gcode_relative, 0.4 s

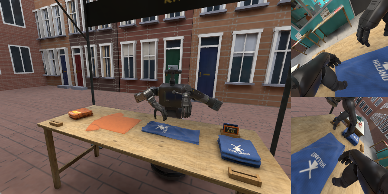R 604 -6 142, 0 0 -100, -2 100 0, 58, tips 15 10 125, 21 83 125, 4 84 125, -13 84 121, -28 86 109. L 529 167 165, 2 -3 -100, -99 -16 -2, 60, tips 15 -9 124, 21 -84 125, 4 -84 125, -13 -85 122, -28 -87 109. Base. Camera 1588 221 545, -92 -33 -22, -34 94 0

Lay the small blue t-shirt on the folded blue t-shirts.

T1 G91 G1 X4.9 Y18.8 Z-12.2 A-0.2 B0.4 C-0.4 S61.8
T1 M100 (thumb) 0.0 -1.6 0.0
T1 M100 (index) 0.0 1.2 0.0
T1 M100 (ring) 0.0 1.7 0.0
T1 M100 (little) -0.1 1.2 0.0
T2 G91 G1 X-31.5 Y-13.2 Z-8.6 A-1.8 B-0.4 C10.5 S65.0
T2 M100 (thumb) 0.0 1.7 0.0
T2 M100 (index) 0.0 -1.9 0.0
T2 M100 (middle) 0.0 -1.9 0.0
T2 M100 (ring) 0.0 -1.7 0.0
T2 M100 (little) 0.8 -2.3 0.0
